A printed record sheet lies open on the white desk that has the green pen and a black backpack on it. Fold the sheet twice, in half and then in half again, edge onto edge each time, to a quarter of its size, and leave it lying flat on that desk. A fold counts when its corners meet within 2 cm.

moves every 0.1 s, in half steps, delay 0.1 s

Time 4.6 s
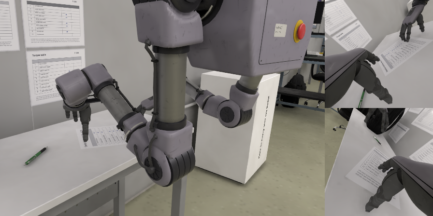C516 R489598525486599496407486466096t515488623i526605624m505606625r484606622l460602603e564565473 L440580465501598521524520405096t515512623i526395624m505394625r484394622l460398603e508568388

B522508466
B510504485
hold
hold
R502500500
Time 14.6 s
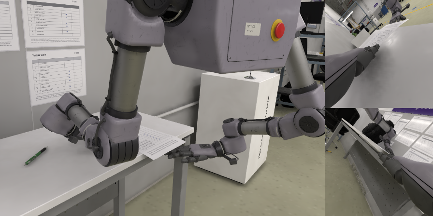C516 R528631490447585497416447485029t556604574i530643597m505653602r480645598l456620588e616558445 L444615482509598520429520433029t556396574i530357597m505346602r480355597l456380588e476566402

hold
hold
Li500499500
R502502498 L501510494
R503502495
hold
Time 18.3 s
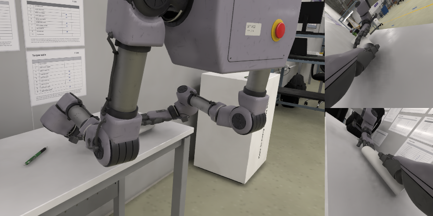C516 R487609522457589489411455488029t556604574i530643597m505653602r480645598l456620588e574568466 L444615482509598520429520432030t556396574i531355595m505346602r480355597l456380588e476566402

R501514496494500491500
R502528491486500483500
R502528491486500483500
R505520495491500486500
R505512495494500491500
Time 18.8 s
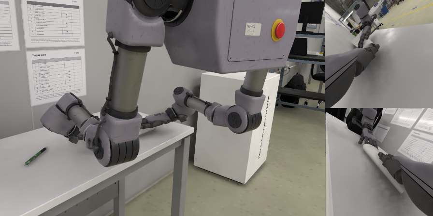C516 R488614521466592482407464491029t556604574i530643597m505653602r480645598l456620588e570567467 L444615482509598520429520433030t556396574i531355595m505346602r480355597l456380588e476566402

hold
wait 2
Lm500514513
R500504500
R498510500
R498516500
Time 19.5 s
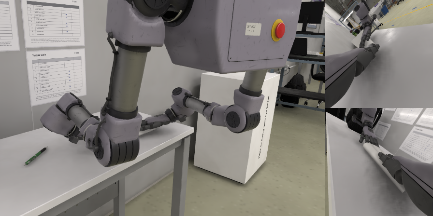C516 R488616520468593480406466492029t556604574i530643597m505653602r480645598l456620588e569567468 L445615482509598520429520432030t556396574i531355595m505347602r480355597l456380588e476566402

R500520498
R502520498l499502497 L501502494
Rl500500499 L501488494
Rr500498502l500499500 L487484476
Rl501496503 L462492447m500510509
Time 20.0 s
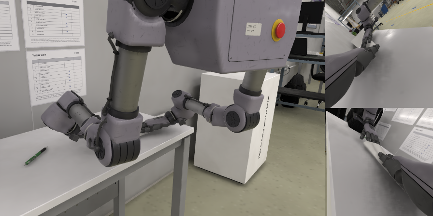C516 R488618521467592481407465491029t556604574i530643597m505654601r480646596l455623584e569567469 L445613482509598518429519432028t556396574i531355595m505352607r480355597l456380588e477566402

Rr500497503l500499500 L449486433496502501500m500505505
Rl501496503 L452466441495508497500m500503504
Rl500499499 L476446472492512493500m500498499
Rr500497503l500499499 L504440511492514491500m500494494
Rl500500498 L537454539492512491500m500493493
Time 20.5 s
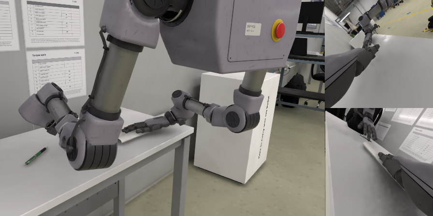C516 R487618521466592482407464491029t556604574i530643597m505654602r480646596l456623585e569567469 L435604470512598514425518436026t556396574i531355595m505356612r480355597l456380588e465564392

Rr500497504l501498501 L559478555492506493500m500494494
Rl500501497 L567506557495502495500m500495494
Rr500496505l500499499 L565526554497502497500
Rl500502495 L545542537497500497500
Rr501495505l500500498 L520556516498500498500
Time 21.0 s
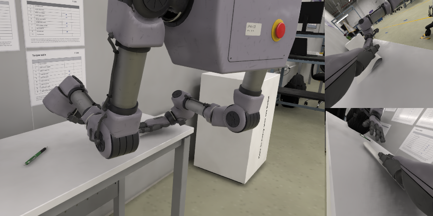C516 R488618521466592481407464491029t556604574i530643597m505654601r480646596l455623584e569567469 L451603484518598508423519439030t556396574i531355595m505347603r480355597l456380588e475565409

Rr501495506l499502494 L505560503
Rr501494506l499503493 L500548498
Rm500499501r501494507l500502495 L500532500508498507500
Rr501493508l501497504 L498522500519496514500
Rl501496507 L500516498520494516500
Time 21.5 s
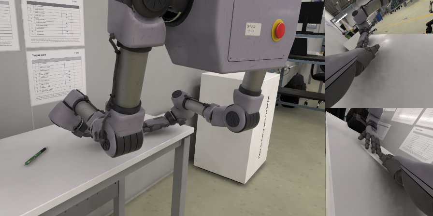C516 R487618521466592481407464491029t556604574i530643597m505654601r480646595l455626578e569567469 L452615486516598512423520439031t556396574i531355595m505345599r480355597l456380588e478564411

Rr501492508 Lm500503504
Rm500499502 Lm500504506
Rr501492509l500498503 Li500502502m500505507
Rr501492509 Li500503503m500506507
Li500504504
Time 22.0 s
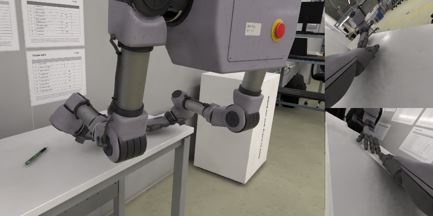C516 R487618521466592481407464491029t556604574i530643597m505654602r480646596l455623584e569567469 L451616486511597520423521439032t556396574i531354594m505343598r480355597l456380588e480566407

Rm500499500l500498503 Li499505505
Rr501491509 L502506498i499505506m500507507
R505500495 Li499506506m500507508l499498497
R505486495 Li499506506m500508508
R509468494501498494500m500501500r501492508l500500499 Li499506507m500508509
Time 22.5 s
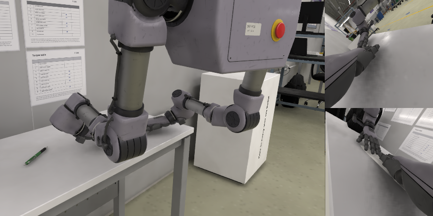C516 R488617521467592481407465491029t556604574i530643597m505653602r480643599l456622586e569567469 L452616486512597520423522440031t556396574i530356595m505345599r480355597l456380588e481566407

R515452495507492492500r501495505l500501498
R521452493514488491500r500503498l500501498 Lm500508509
R529466492518484490500r499507493 Li499506507
R532480489522480489500m500500499 Lm500508509
R532490489523478491500r500504496 Li499506507
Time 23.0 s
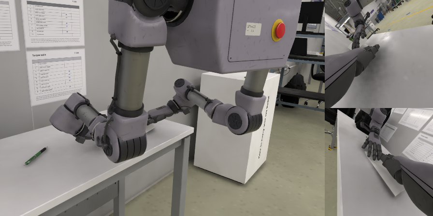C516 R494607519475596489406473478029t556604574i530643597m505654602r480642601l456622585e570567465 L452616486512597521423522440030t556396574i530356596m505345600r480355597l456380588e480566407

R525506491517482492500m500500499r500502498 Lm500509509
R517528494511490496500
R507536496 Li499506507m500509509
R503534497r500499500 Li499506507m500509509
R500526500507500503500r500499500
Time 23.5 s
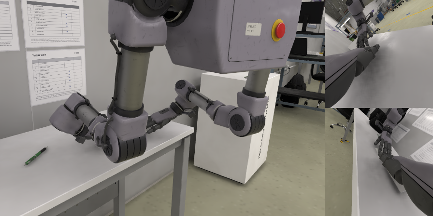C516 R498612518480598498408480466029t556604574i530643597m505653601r480642601l456622585e571568462 L452615486512597521423523440030t556396574i530356597m505346601r480355597l456380588e480566407

R500520502522504508500r500499500
R509512512524506507500r499504494 Li499507506m500509509
R520506528m500500501r499505494
R530504543i500499502m500500501r499505493 Lm500509510
R532502546502500500500i500497504r500504495
